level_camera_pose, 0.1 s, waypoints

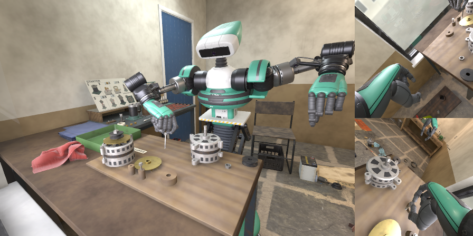R -55 218 588, 0 100 1, 88 1 -48, 1, tips 17 35 106, 20 57 108, 7 45 63, -10 43 56, -22 41 51. L 397 150 477, 1 100 0, 73 0 69, 19, tips 15 -23 124, 15 -71 125, 6 -44 74, -10 -40 66, -21 -39 60. Base. Camera 371, -1 25 97, 100 5 0
R486554397500600501588501452001t500500500i500500500m500500500r500500500l500500500 L599538369501600500573500569019t500500500i500500500m500500500r500500500l500500500 B500500500

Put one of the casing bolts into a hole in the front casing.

R500553399500600501597500475000t501507496i500493496m500499500r500499500l501500500 L599538369500600500573500569019r500500499 B500501500
